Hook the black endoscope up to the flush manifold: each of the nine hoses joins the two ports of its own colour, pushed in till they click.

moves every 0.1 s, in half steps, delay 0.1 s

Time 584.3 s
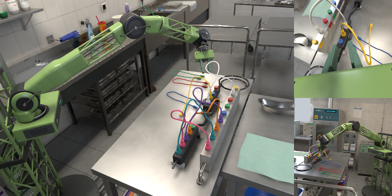C532 R573666559500564423400500500029e472584570

R464460506504526477500
R455478473507536469500
R446488449508544461500
R441492438508550459500
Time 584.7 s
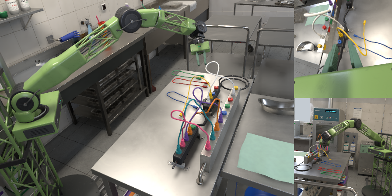C532 R566655564497566425403517518029e468574571

R439494434506554457500
R439496436506556457500
R441494436506558457500
R441494436506558457500
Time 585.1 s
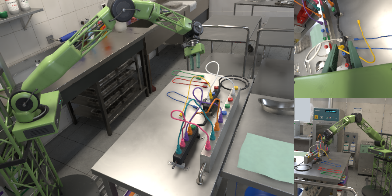C532 R553654551491571430427543553029e461557560

R441496436505560455500
R441496438505562455500
R443496440504564457500
R450506447504566459500
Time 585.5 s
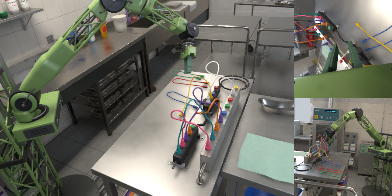C532 R540653537487578438475558578029e455542549

R462520460504564459500
R475536472502564460500
R487550487502564462500
R495562494500564464500
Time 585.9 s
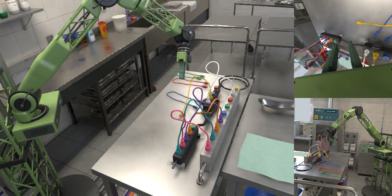C532 R531657527484583447532555577029e451535541

R498566498500564466500
R500566500500566466500
R500564498500566466500
R500566496501568468500
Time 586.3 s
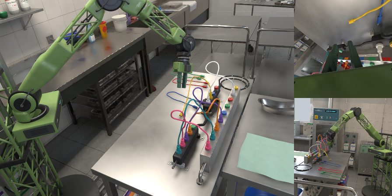C532 R531671527483588455577540549029e456540538

R500566498501568468500
R500566498501568470500
R498566500499570472500
R498562498499568474500
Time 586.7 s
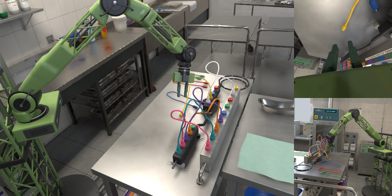C532 R531685526484592464598519503029e460546535

R500554498499562476500
R500542498500548482500
R500528500501532488500
R500514500499516494500
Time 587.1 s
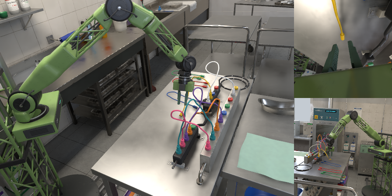C532 R530697526484594470591502459029e465551533

R500506500500506498500
hold
hold
hold
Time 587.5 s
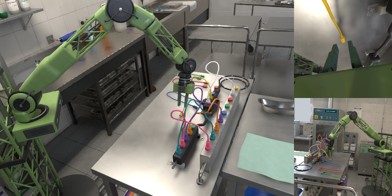C532 R531699526485595471588500452029e465552533

R498514496491502507500
R495530492479506512500
R493546489479506512500
R488546483483504510500
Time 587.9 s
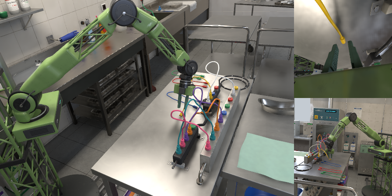C532 R530704525479591463587500450029e468557535

R490538481490502505500
R493530489496502502500
R495514492
hold
